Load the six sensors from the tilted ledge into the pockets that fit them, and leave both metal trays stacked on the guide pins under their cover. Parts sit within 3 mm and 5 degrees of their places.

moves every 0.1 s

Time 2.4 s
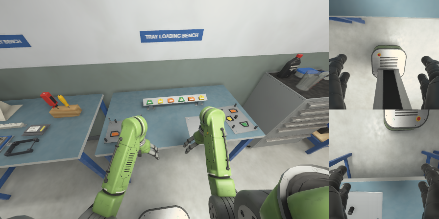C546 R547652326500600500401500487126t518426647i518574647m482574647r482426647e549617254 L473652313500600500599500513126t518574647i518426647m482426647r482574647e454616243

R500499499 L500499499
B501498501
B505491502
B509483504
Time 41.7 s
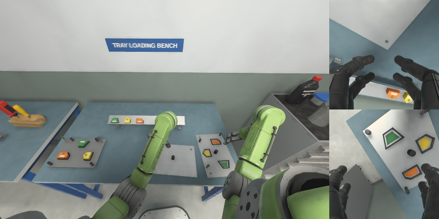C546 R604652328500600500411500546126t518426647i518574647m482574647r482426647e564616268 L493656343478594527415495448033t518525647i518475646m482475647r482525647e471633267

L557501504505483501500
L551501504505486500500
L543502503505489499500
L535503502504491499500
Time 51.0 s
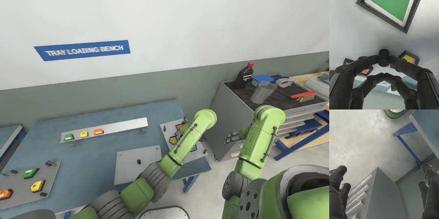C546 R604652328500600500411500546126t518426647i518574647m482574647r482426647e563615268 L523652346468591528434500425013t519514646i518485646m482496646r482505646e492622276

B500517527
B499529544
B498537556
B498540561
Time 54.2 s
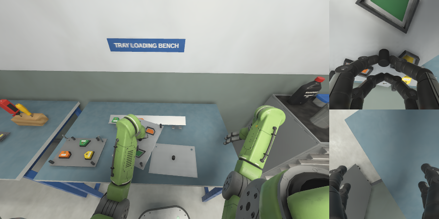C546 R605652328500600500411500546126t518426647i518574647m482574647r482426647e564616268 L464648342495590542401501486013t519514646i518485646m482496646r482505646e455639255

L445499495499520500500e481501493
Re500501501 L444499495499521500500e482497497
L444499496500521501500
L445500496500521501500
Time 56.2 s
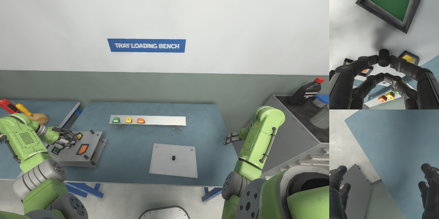C546 R605653328500600500411500546126t518426647i518574647m482574647r482426647e565617268 L367656335539590520452501588013t519514646i518485646m482496646r482505646e403609273

hold
hold
hold
L502497499500500501500
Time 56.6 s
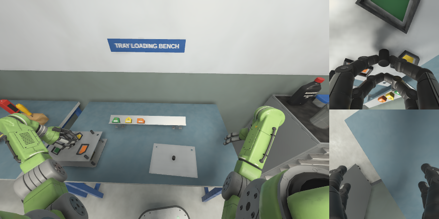C546 R605653328500600500411500546126t518426647i518574647m482574647r482426647e565617268 L367656335538590520452501588013t519514646i518485646m482496646r482505646e403609273

L502498499500500502500
L502499499500501503500
L502499499
L502500499500501501500
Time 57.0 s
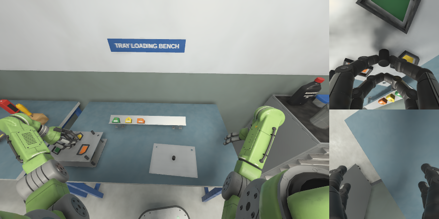C546 R605653328500600500411500546126t518426647i518574647m482574647r482426647e565617268 L368657335536591520453499588013t519514646i518485646m482496646r482505646e404610273

L501501499
L501500499
L501499498
L501500498
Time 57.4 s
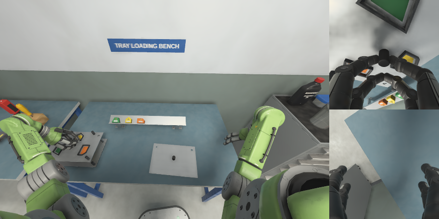C546 R605653328500600500411500546126t518426647i518574647m482574647r482426647e565617268 L368659335536591520453499588013t519514646i518485646m482496646r482505646e404611273

L501500498
L501500499
L501500499
L501500499i501539476
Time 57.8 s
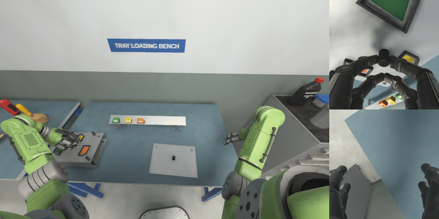C546 R605653328500600500411500546126t518426647i518574647m482574647r482426647e565617268 L368660335536591520453499589013t519514646i518485646m482496646r482505646e404611273

L501499498
Li501539476
Li501539476
Li501539476
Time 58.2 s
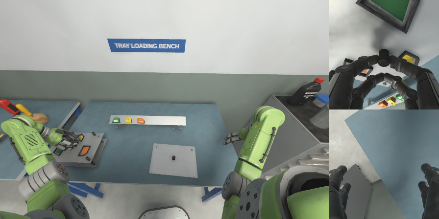C546 R605653328500600500411500546126t518426647i518574647m482574647r482426647e565617268 L368661335536591520453499588013t519514646i518485646m482496646r482505646e404612273

L501497499i501539476
L501498499i501539476
L501500499i501539476
L501503499i501539476
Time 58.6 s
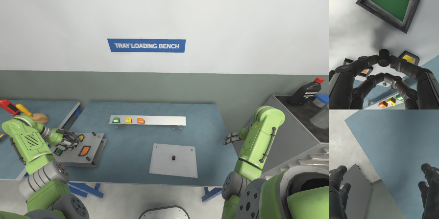C546 R605653328500600500411500546126t518426647i518574647m482574647r482426647e565617268 L368661335536591520453499588013t519514646i518485646m482496646r482505646e404612273

L501505499i501539476
L500507499i501539476
L500509499i501539476
L501509499i501539476
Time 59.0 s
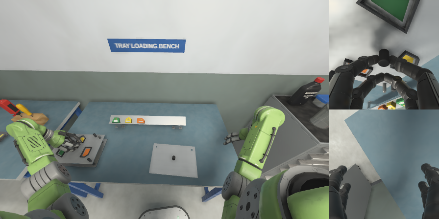C546 R605653328500600500411500546126t518426647i518574647m482574647r482426647e565617268 L368666335536591520453499589013t519514646i518485646m482496646r482505646e404614273

L501507499i501539476
L501506499t500486494i501522490m500522488r500478488
L501504499t500501500i500501500m500501500r500499500
L501501498i500499500m500499500r500501500
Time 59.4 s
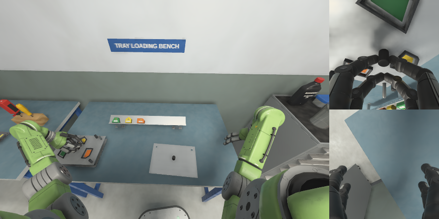C546 R605653328500600500411500546126t518426647i518574647m482574647r482426647e565617268 L367669335536591520453499588016t519515646i518483646m482495647r482507646e404615273

L501501498t500502500i500499500r500501500
Lt500501499i500499499m500499499r500501499
L501501499t500502499i500498499m500498499r500502499
Lt500509500i500491500m500488500r500512500
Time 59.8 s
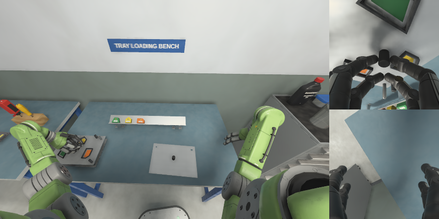C546 R605653328500600500411500546126t518426647i518574647m482574647r482426647e565617268 L367670335536591520453499588020t519518645i518481646m482492646r482509646e404615273

Lt500510501i500490501m500484501r500515501
Lt500506501i500493501m500486501
Lt500500501i500499500
Lt500498500i500502500m500496500r500503500
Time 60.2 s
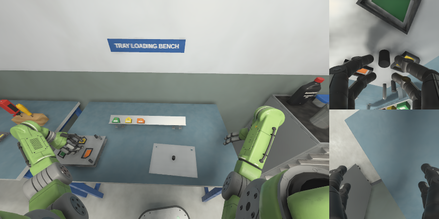C546 R605653328500600500411500546126t518426647i518574647m482574647r482426647e565617268 L367670335536591520453499588035t519525647i518474646m482477647r482523647e404615273

L502499499
hold
hold
hold
L501491499t500506500i500495500m500494500r500506500
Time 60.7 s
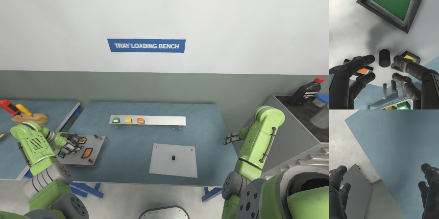C546 R605653328500600500411500546126t518426647i518574647m482574647r482426647e565617268 L368670335536591520453499588032t519524646i518476646m482476647r482523647e404616273

L502484499500499500500t500508500i500493500m500492500r500508500
L511480503498493500500
L523480507496485499500
L535481514494476498500
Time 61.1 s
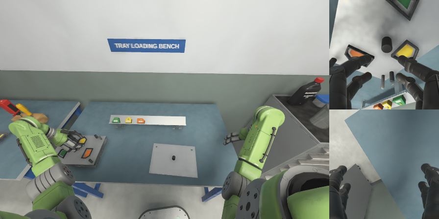C546 R605653328500600500411500546126t518426647i518574647m482574647r482426647e565617268 L372663337534592521444502583046t519531646i518469646m482469647r482531647e408616272

L544485518492469497500
L549488519491465496500
L550490519491463495500
L547491519492462494500
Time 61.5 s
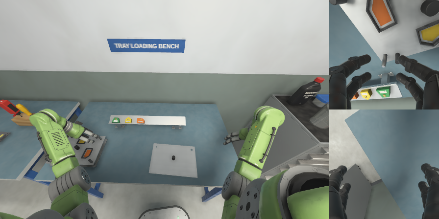C546 R605653328500600500411500546126t518426647i518574647m482574647r482426647e564617268 L391657345526593525412513545047t519532646i518469646m482468647r482531647e420623272

L546492519493462494500
L544493518494462494500
L544494518495461493500
L544494518496461493500
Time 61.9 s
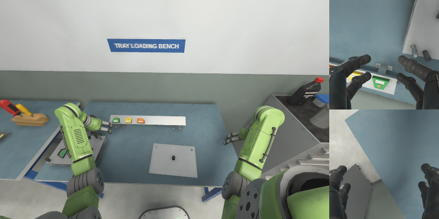C546 R605653328500600500411500546126t518426647i518574647m482574647r482426647e564617268 L410655354519594529403523489047t519532646i518469646m482468647r482531647e430629274

L544495518496461492500
L544496519497461492500
L545497520498461492500
L546498520499462491500
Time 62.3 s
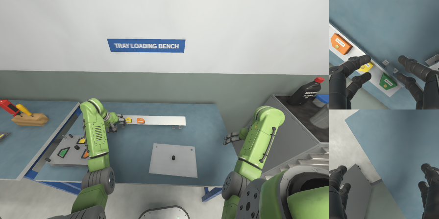C546 R605653328500600500411500546126t518426647i518574647m482574647r482426647e564617268 L429653363510594533428530438047t519532646i518469646m482468647r482531647e440631277

L546499520500463491500
L543500520501465492500
L540502519501468492500
L534505517502473493500
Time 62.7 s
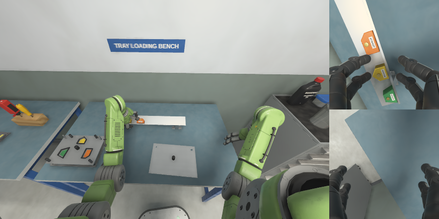C546 R605653328500600500411500546126t518426647i518574647m482574647r482426647e564617268 L447654372503593537471536411047t519532646i518469646m482468647r482531647e448632281

L527508515502479494500
L517510511502485495500
L509509508502489496500
L503507504501494498500
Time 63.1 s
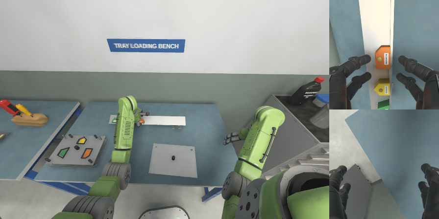C546 R604653328500600500411500546126t518426647i518574647m482574647r482426647e564617268 L455657378500592539495539408047t519532646i518469646m482468647r482531647e453631283

hold
hold
L499499498
hold
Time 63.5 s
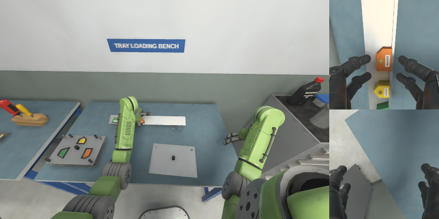C546 R605653328500600500411500546126t518426647i518574647m482574647r482426647e564617268 L456658379500592539498539408047t519532646i518469646m482468647r482531647e453632283

hold
L498500499
L497500499
hold
hold
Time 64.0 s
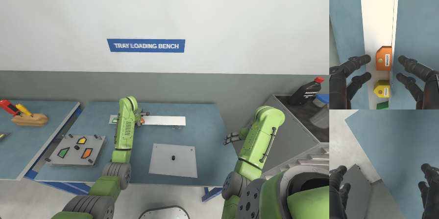C546 R605653328500600500411500546126t518426647i518574647m482574647r482426647e564617268 L455658379500592539498539408047t519532646i518469646m482468647r482531647e453632283

hold
L499503501500500499500i500501500m500502500r500498500
L498507503t500495499i500507499m500508498r500492498
L498510504500500499500t500498500i500502500m500503500r500497500
L499510504t500497500i500504499m500505499r500495499
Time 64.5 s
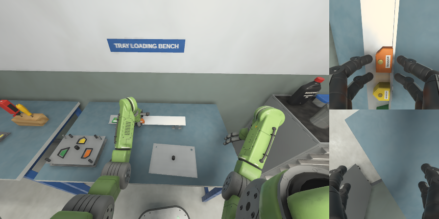C546 R605653328500600500411500546126t518426647i518574647m482574647r482426647e564617268 L455661380501592539498539408040t519529646i518472646m482473646r482527646e452632284

L500509503t500492498i500512497m500512497r500488497
L500506502t500496500i500502500m500502500r500498500
L500504501t500493501i500502501m500503501r500497501
L499503500t500502501i500498501m500498501r500501501
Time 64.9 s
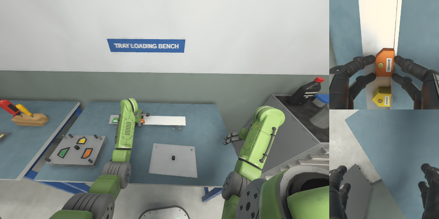C546 R605653328500600500411500546126t518426647i518574647m482574647r482426647e564617268 L455664382501592539499539408031t519524645i518477645m482477645r482523645e452632284

L499503500t500497499i500508498m500508498r500492498
Lt500496498i500510497m500510497r500490497
Lt500493498i500512497m500512497r500487497
Lt500492498i500512497m500513497r500486496
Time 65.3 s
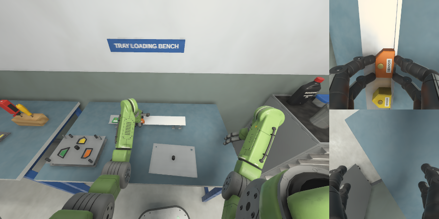C546 R604653328500600500411500546126t518426647i518574647m482574647r482426647e564617268 L455664382501592539499539408029t519524646i518478645m482478646r482523646e452632284

L499500499i500513497m500514497r500485496
L499494499t500491497i500514496m500515495r500483495
L498488498500501500500t500490497i500515495m500516495r500482494
L490483492499505502500t500489497i500517495m500518494r500481494
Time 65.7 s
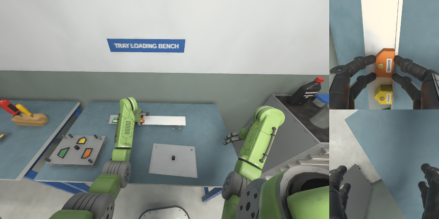C546 R605653328500600500411500546126t518426647i518574647m482574647r482426647e564617268 L454661381501592539497539408029t519523646i518478646m482478646r482523646e452631284

L480482484498509504500t500488496i500518494m500519493r500480493
L468487476496516506500t500487496i500519493m500520492r500478492
L458493470494521508500i500520493m500521492
L452497466493525509500
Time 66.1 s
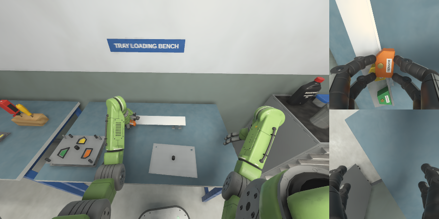C546 R604653328500600500411500546126t518426647i518574647m482574647r482426647e564617268 L443657372501594534475534409028t519523646i518478646m482478646r482522646e447632281

L451500464492528510500
L450501464491531510500
L450502464491532509500
L451503464491532507500
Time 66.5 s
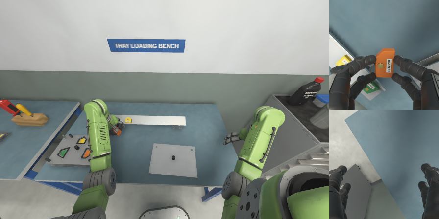C546 R605653328500600500411500546126t518426647i518574647m482574647r482426647e564617268 L422658357501597523435518426028t519523646i518478646m482478646r482522646e440631276

L451504464491532507500
L450504464491532506500
L451505464491531505500
L453506466492529504500
